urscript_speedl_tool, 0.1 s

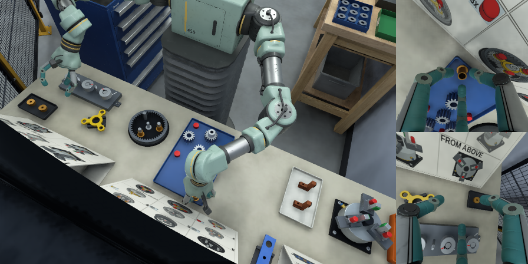R -457 735 631, -41 81 -42, -74 -3 67, 77, tips 0 -46 146, 40 23 146, -40 23 147. L 54 853 275, 0 100 0, -69 0 -72, 34, tips 0 24 147, 22 -13 146, -22 -13 146. Base. Camera 896, 6 85 52, 100 -7 0

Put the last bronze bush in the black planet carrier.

speedl(in_tool([0.000, 0.000, 0.000, 0.00, 0.00, 0.00]), a=5) # right
rq_move(117) # right
set_thumb([0.000, 0.000, 0.000]) # right
set_index([0.000, 0.000, 0.000]) # right
set_middle([0.000, 0.000, 0.000]) # right
speedl(in_tool([-0.006, 0.002, 0.024, 0.00, 0.00, 0.00]), a=5) # left
rq_move(208) # left
set_thumb([0.000, -0.012, 0.000]) # left
set_index([-0.010, 0.005, 0.000]) # left
set_middle([0.000, 0.000, 0.000]) # left
set_base([0.000, 0.000, 0.00])
